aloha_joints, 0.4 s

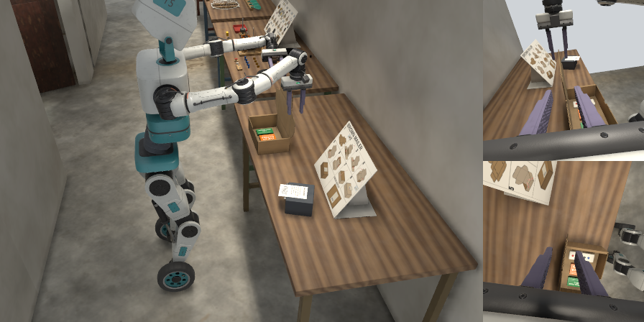R joints 102 14 -89 47 -85 100 -56, 611 -153 1068, 2 0 -100, -100 1 -2, 45. L joints 83 31 -69 35 -39 92 95, 615 148 1107, -4 -93 -35, -100 4 1, 44. Torso joints 381. Base. Camera 60 -1769 2039, 15 79 -60, 98 -19 -1
[1.448, 0.533, -1.199, 0.608, -0.675, 1.600, 1.663, 0.34, 1.775, 0.251, -1.546, 0.824, -1.486, 1.741, -0.976, 0.35, 0.381, 0.000, 0.000, 0.000]

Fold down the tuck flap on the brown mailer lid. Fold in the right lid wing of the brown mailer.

[1.424, 0.538, -1.184, 0.630, -0.649, 1.570, 1.707, 0.34, 1.769, 0.245, -1.548, 0.813, -1.487, 1.741, -0.981, 0.35, 0.381, 0.000, 0.000, 0.000]
